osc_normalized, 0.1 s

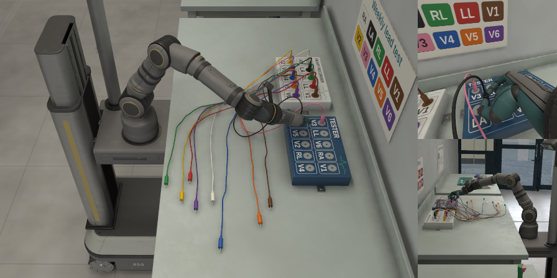R 606 -151 935, 44 64 -63, 83 -56 0, 2, tips 15 29 90, 15 49 92, 5 37 53. Base. Camera 332 -1189 1917, -1 69 -72, 100 1 -1

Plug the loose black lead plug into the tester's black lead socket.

[0.020, 0.029, -0.007, 0.000, -0.008, -0.001, 0.99, 0.000, 0.000, 0.000, 0.000, 0.000, 0.000, 0.000, 0.000, 0.000, 0.000, 0.000, 0.000]
